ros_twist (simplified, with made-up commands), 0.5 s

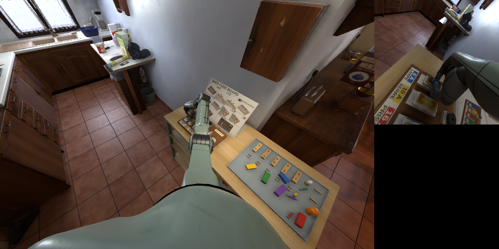R 796 238 881, 0 0 -100, 56 83 0, 0, tips 23 42 129, 25 67 130, 8 54 75, -13 52 68. Base. Camera 104 25 1614, 62 21 -76, 32 -95 0

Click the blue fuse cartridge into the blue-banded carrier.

twist: {linear: {x: -0.010, y: 0.001, z: -0.009}, angular: {x: 0.00, y: 0.00, z: 0.00}}
gripper: {position: 0.000}
thumb: {thumb_x: 0.000, thumb_y: 0.000, thumb_z: 0.000}
index: {index_x: 0.000, index_y: 0.000, index_z: 0.000}
middle: {middle_x: 0.000, middle_y: 0.000, middle_z: 0.000}
ring: {ring_x: 0.000, ring_y: 0.000, ring_z: 0.000}
cmd_vel: {linear: {x: 0.000, y: 0.000}, angular: {z: 0.000}}
